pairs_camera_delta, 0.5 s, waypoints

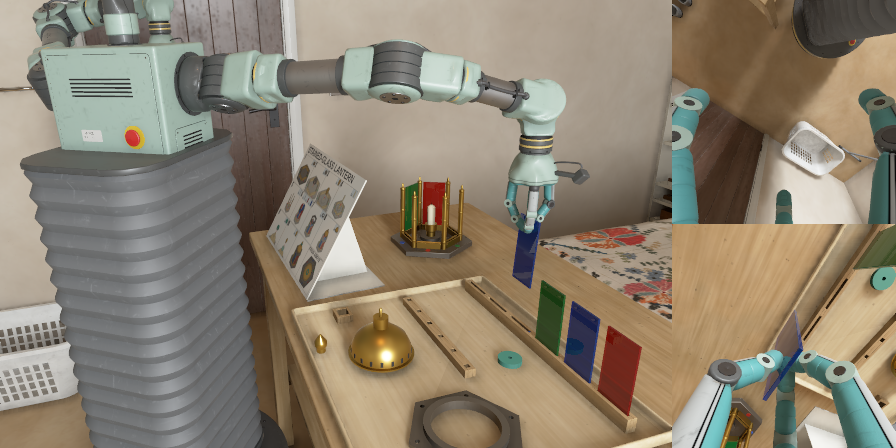R 384 2 1070, 4 93 36, -96 14 -25, 2, tips 0 -9 147, 6 6 145, -6 6 145. L -484 -390 1553, 4 94 35, -11 35 -93, 142, tips 0 82 147, 71 -41 147, -71 -41 147. Base. Camera 1371, -4 -93 -35

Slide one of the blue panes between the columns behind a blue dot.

R: position x=+30 y=-73 z=+184 rotation rx=+0.2 ry=+0.3 rz=-0.8 grip=-2 thumb thumb_x=+0 thumb_y=+12 thumb_z=-6 index index_x=-10 index_y=-8 index_z=-7 middle middle_x=+10 middle_y=-8 middle_z=-7 | L: position x=-1 y=+0 z=-1 rotation rx=+0.0 ry=+0.0 rz=-0.1 | base forward=+0 left=+0 turn_left=+0.0
